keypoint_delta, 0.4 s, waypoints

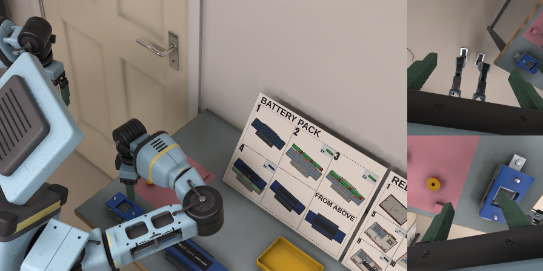R -171 1513 1220, 0 100 -1, -14 -1 -99, 68. L -404 1285 1350, 0 100 0, 91 0 -42, 110. Base. Camera 2437, 1 73 68, 100 -2 0

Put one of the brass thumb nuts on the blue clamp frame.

R523502538459500499542501507 L500497499500500501500501501 B500500500
